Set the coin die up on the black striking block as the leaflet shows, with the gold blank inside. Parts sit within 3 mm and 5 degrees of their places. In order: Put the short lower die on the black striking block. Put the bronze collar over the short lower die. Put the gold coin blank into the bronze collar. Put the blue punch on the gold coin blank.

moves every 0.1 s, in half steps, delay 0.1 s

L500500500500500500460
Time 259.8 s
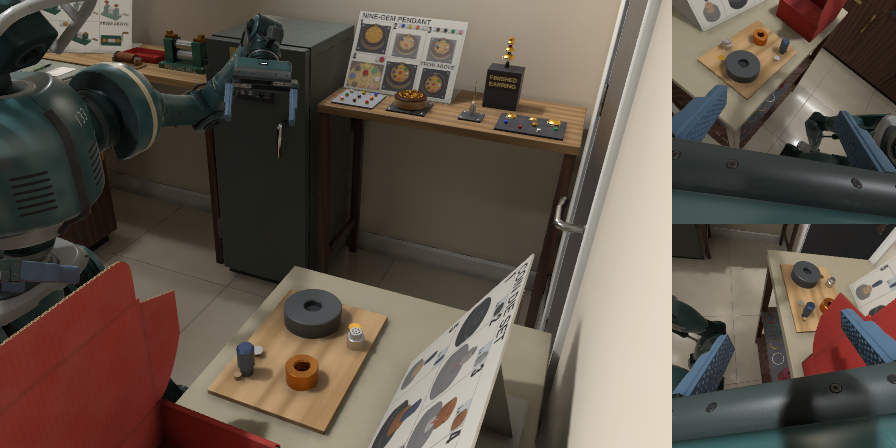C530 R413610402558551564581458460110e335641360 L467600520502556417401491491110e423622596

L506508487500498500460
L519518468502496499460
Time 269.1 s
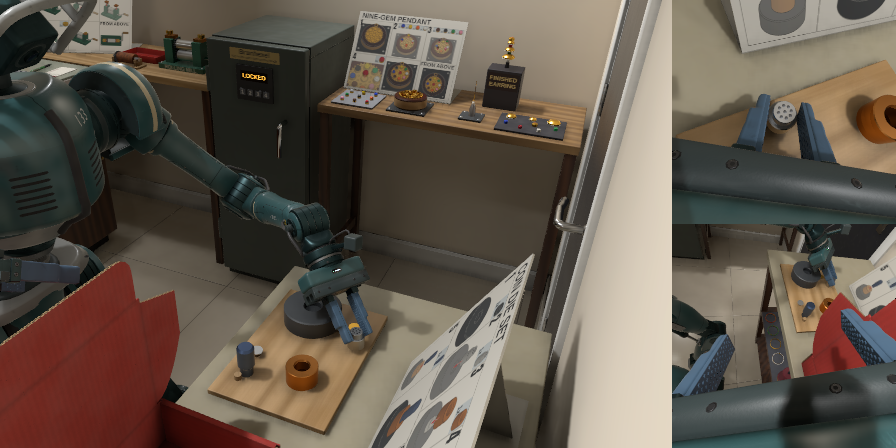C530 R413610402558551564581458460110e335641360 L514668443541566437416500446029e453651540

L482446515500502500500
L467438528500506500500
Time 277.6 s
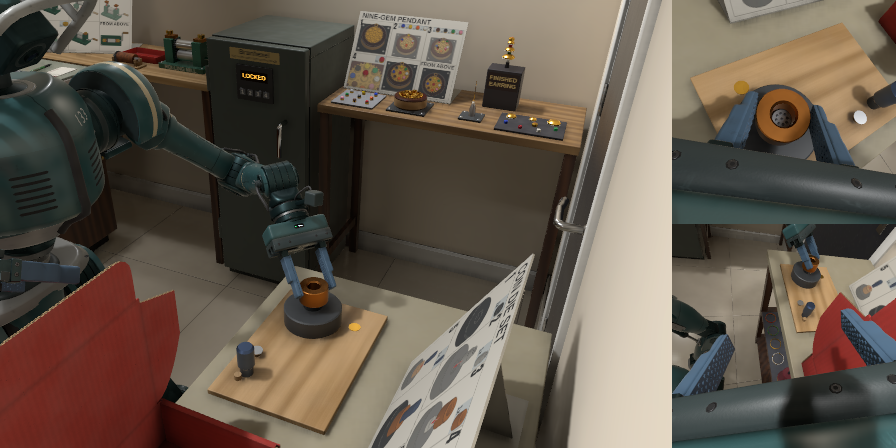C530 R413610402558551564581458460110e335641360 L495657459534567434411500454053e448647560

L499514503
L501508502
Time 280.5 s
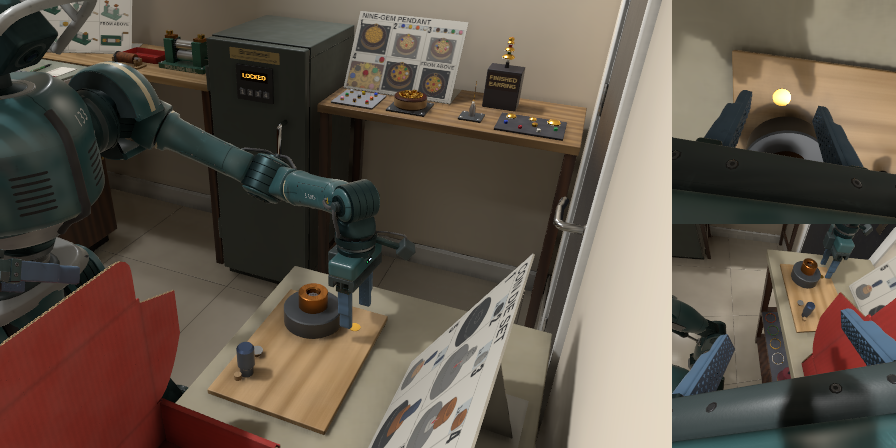C530 R413610402558551564581458460110e335641360 L513665456504600496451498413064e469629519

hold
L500500500
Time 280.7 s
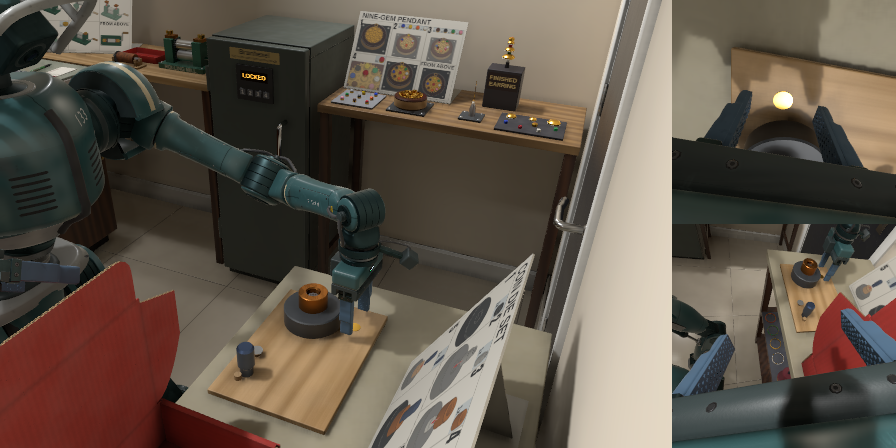C530 R413610402558551564581458460110e335641360 L513668456500600500455500410064e469629516

hold
L500504500500500500466
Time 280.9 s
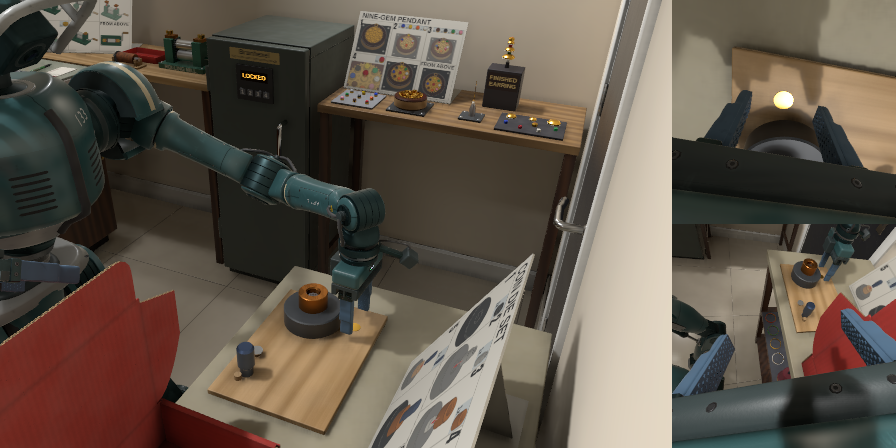C530 R413610402558551564581458460110e335641360 L513668456500600500455500410064e469629516

L500510500
L501518502
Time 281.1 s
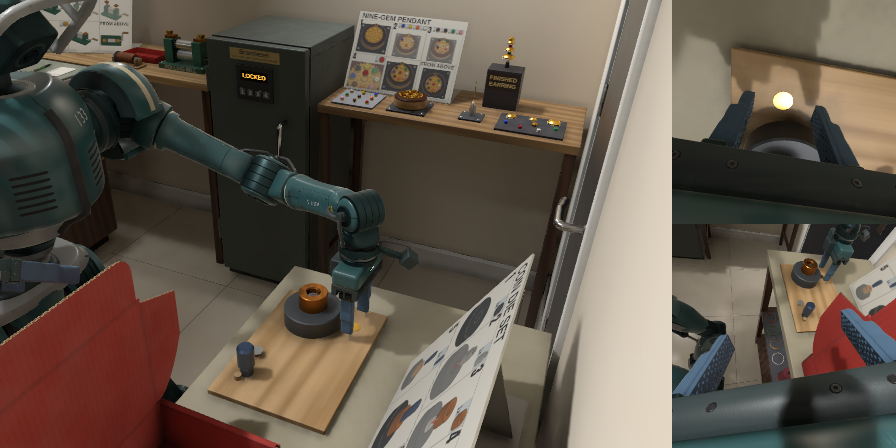C530 R413610402558551564581458460110e335641360 L513668456500600500455500410059e469629516

L500518500
L500516500
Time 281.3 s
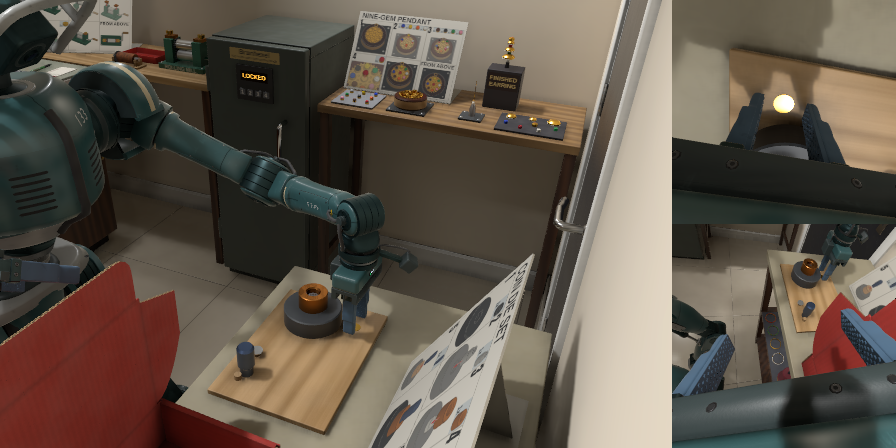C530 R413610402558551564581458460110e335641360 L513671457500600500455500410036e468630516

L498512501
L498512501
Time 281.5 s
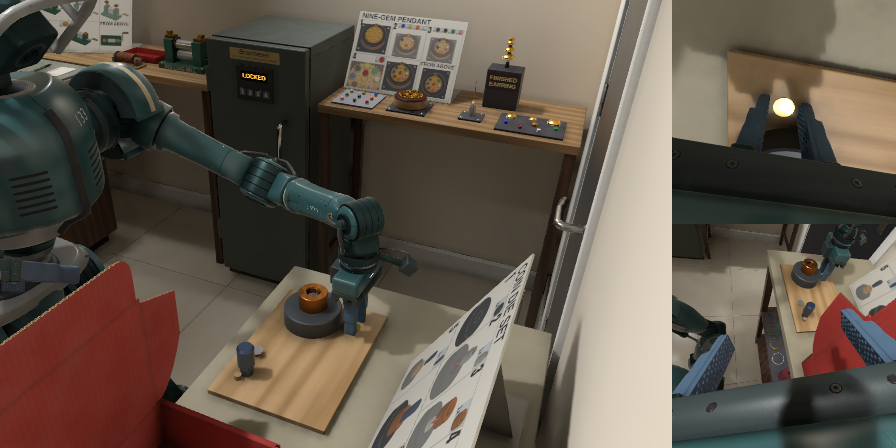C530 R413610402558551564581458460110e335641360 L513672457500600500455500410030e468630516

hold
hold
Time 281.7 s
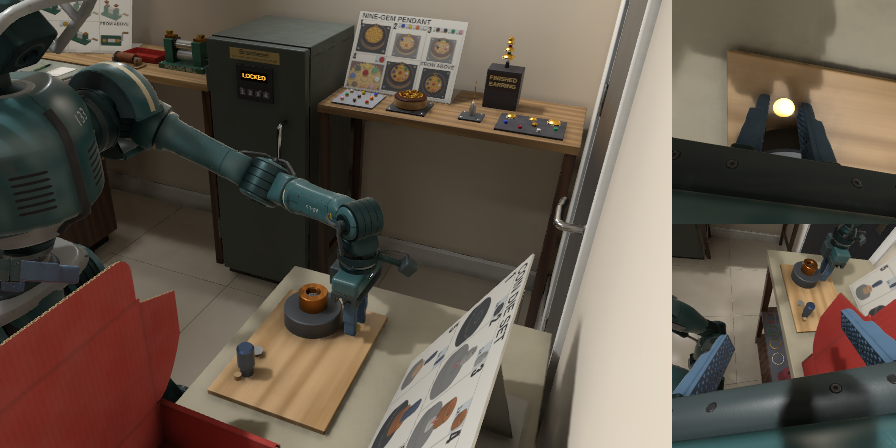C530 R413610402558551564581458460110e335641360 L513672457501600500455500411030e468630516

hold
L498510501499500503489
hold
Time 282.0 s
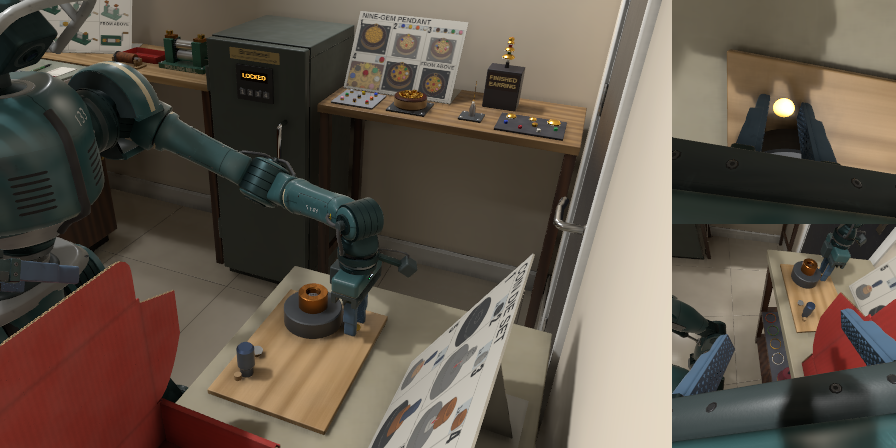C530 R413610402558551564581458460110e335641360 L513672457501600500455501411030e468630516

hold
L496510493
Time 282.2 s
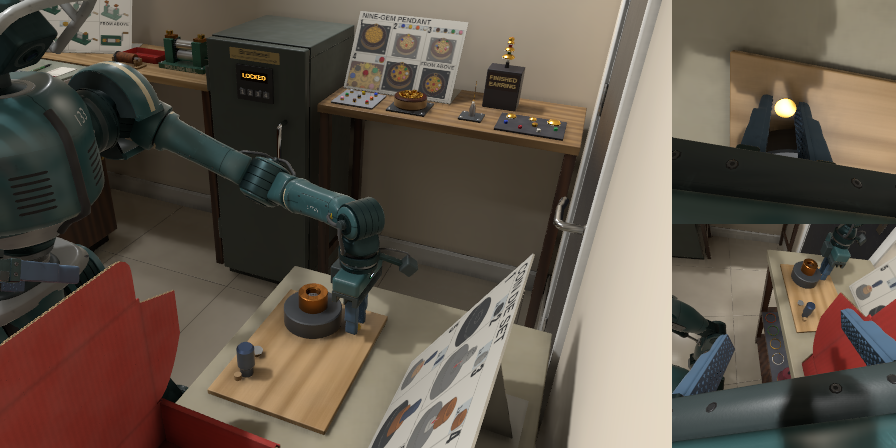C530 R413610402558551564581458460110e335641360 L513672458500600501456501410021e468630516

L498508501
L505506513498500501497
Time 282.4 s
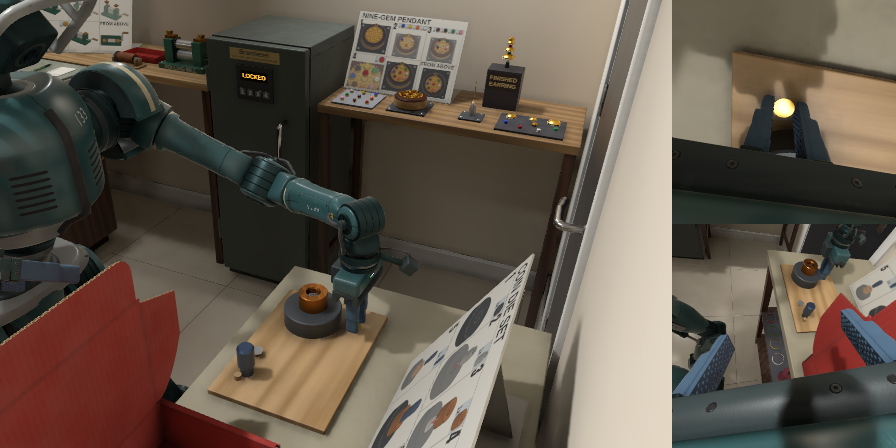C530 R413610402558551564581458460110e335641360 L513672458500600501456501410021e468630516

L511504526
L519504538
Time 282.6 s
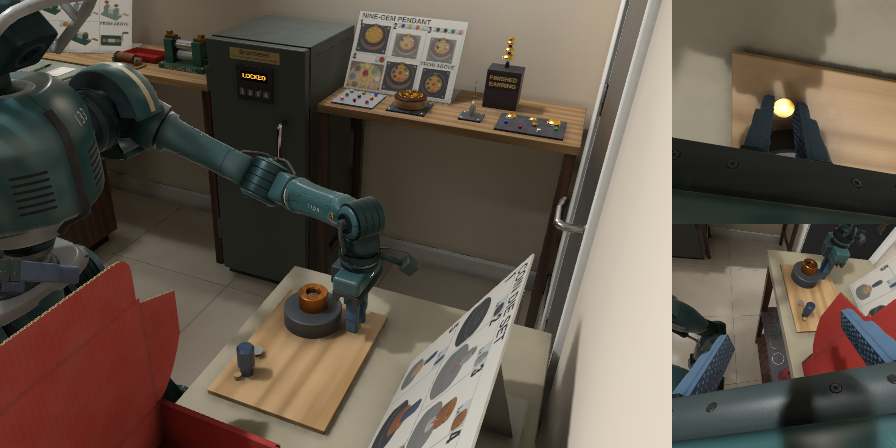C530 R413610402558551564581458460110e335641360 L513672458500600500455500411021e468630517

L519504538
L516504535
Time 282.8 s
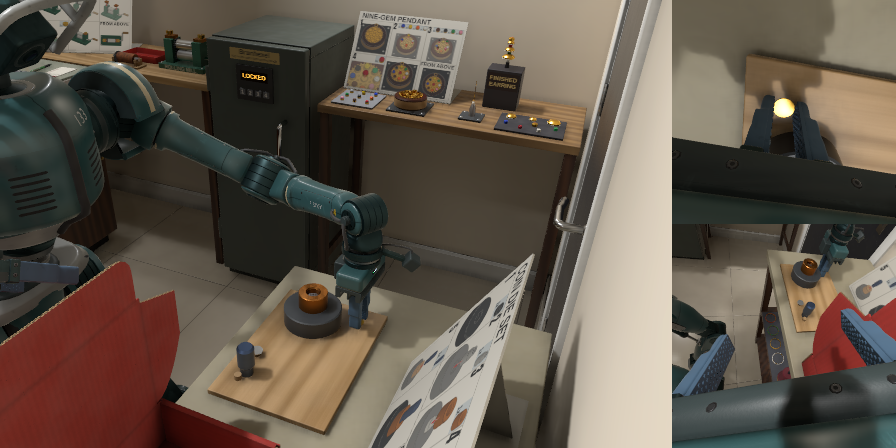C530 R413610402558551564581458459110e335641360 L514672460500600500455500411021e469630520

L512504523
L506504513
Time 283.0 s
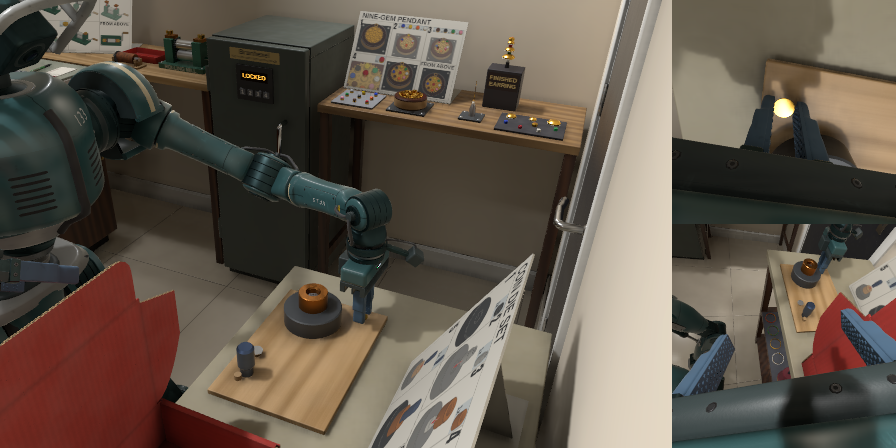C530 R413610402558551564581458460110e335641360 L516672465500600500456500410021e469630522

hold
hold
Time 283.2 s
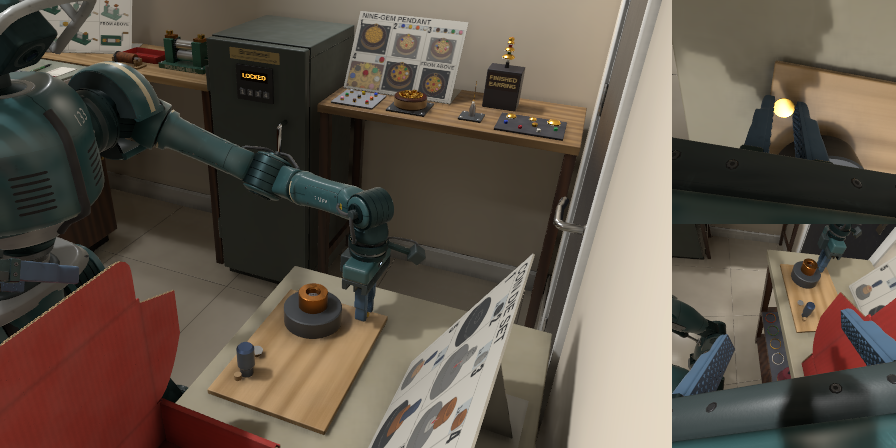C530 R413610402558551564581458460110e335641360 L517672466500600500456500410021e469630523

hold
L504504505
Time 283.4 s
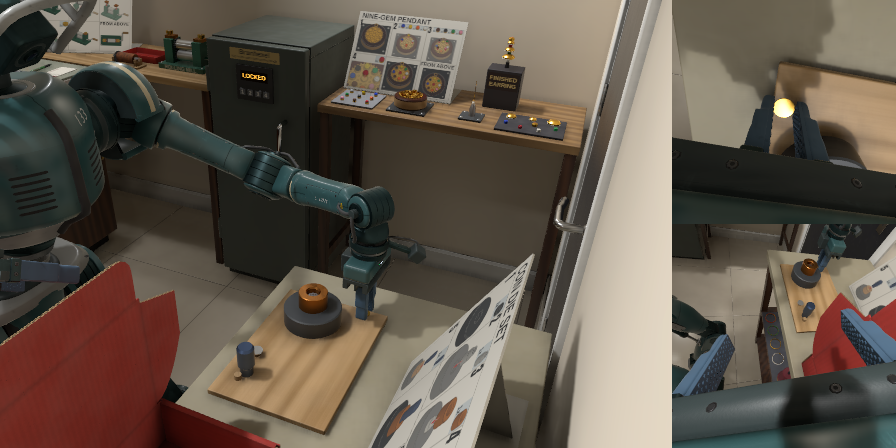C530 R413610402558551564581458460110e335641360 L517672467500600500456500410021e469630523

L507504514
L508504516
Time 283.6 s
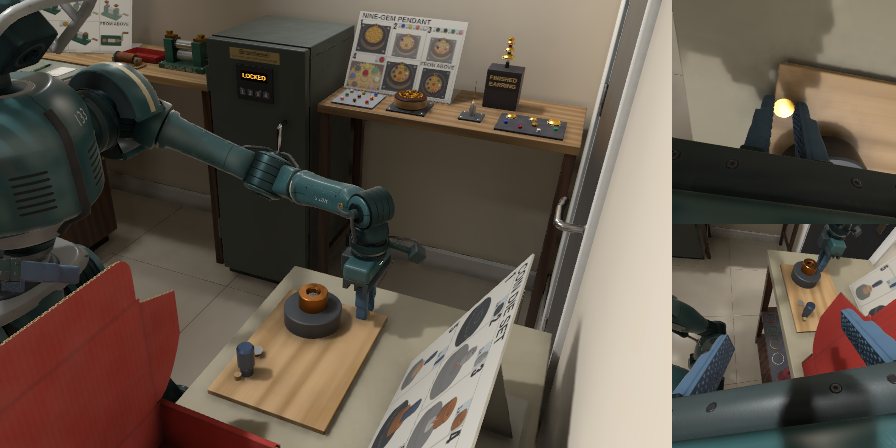C530 R413610402558551564581458460110e335641360 L518672467500600500456500410021e469630523

L507504514498502501500
L505506509491502503500
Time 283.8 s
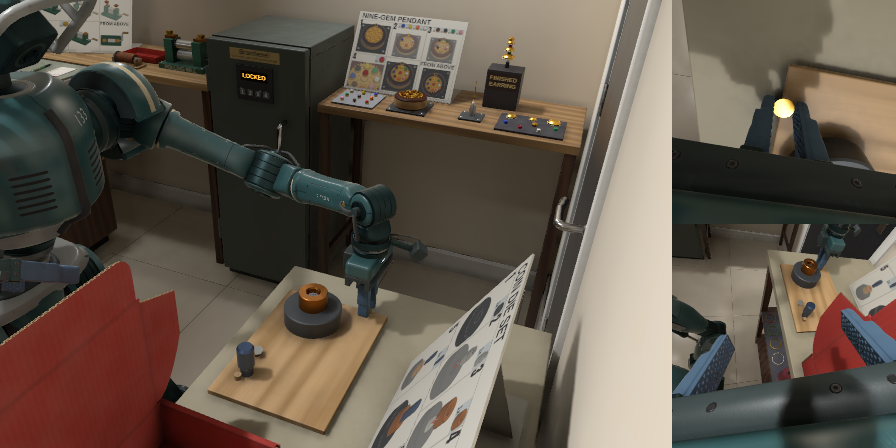C530 R413610402558551564581458460110e335641360 L518672469500600500456500410021e469630525

L503508503482500508500
L500508500478500510500
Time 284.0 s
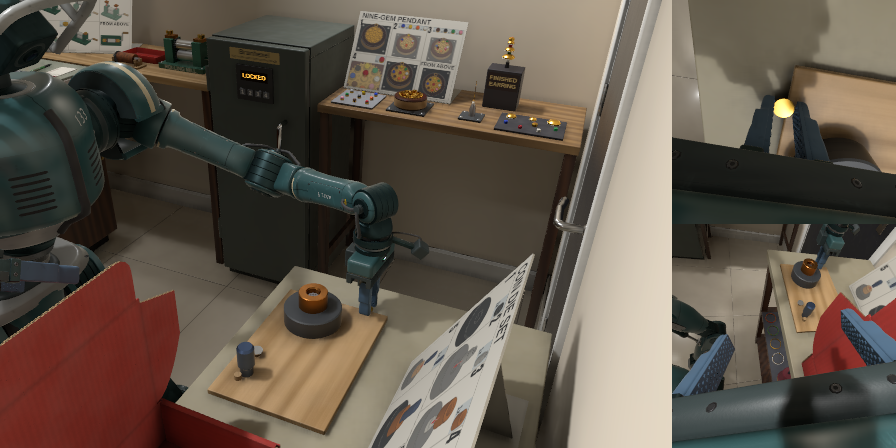C530 R413610402558551564581458460110e335641360 L519672470499600497455497411021e469630526

L500510500478500510500
hold
